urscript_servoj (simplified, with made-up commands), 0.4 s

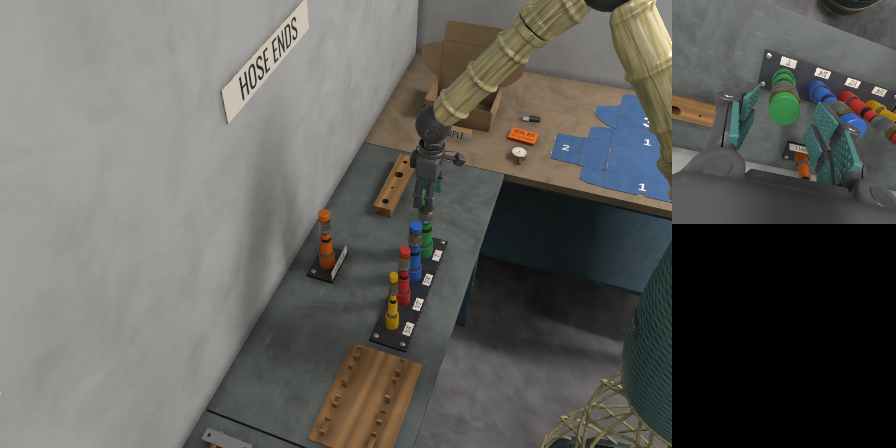R joints 148 18 -5 112 -22 -35 12, 667 -380 233, 0 1 -100, 14 99 1, 65. Torso joints 713. Base. Camera 555 838 1388, 20 -66 -72, -97 -25 -4
servoj([2.5818, 0.3216, -0.0900, 1.9620, -0.3776, -0.6148, 0.2047])
rq_move(108)
set_torso([0.713])
set_base([0.000, 0.000, 0.0000])

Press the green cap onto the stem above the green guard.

servoj([2.7415, 0.3139, -0.1134, 2.0507, -0.3756, -0.6845, 0.2078])
set_base([0.000, 0.000, 0.0002])
